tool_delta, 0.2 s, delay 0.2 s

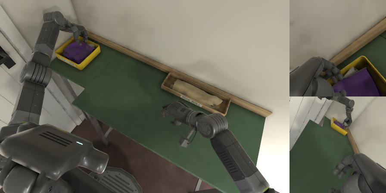R 130 666 300, -13 98 15, -64 -20 74, 29, tips 15 25 125, 24 69 125, 6 68 125, -10 40 66, -22 39 59. L -350 706 814, -1 100 -2, -49 -2 -87, 22, tips 15 -28 124, 24 -65 125, 6 -66 125, -10 -40 66, -21 -39 60. Base. Camera 775, 3 85 52, 100 -4 0

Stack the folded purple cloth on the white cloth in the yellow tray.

R500500500500500500499t500500500i500500500m500500500r500500500l500500500 L501504466501499500501t500501500i500500500m500500500l500500500 B500500500
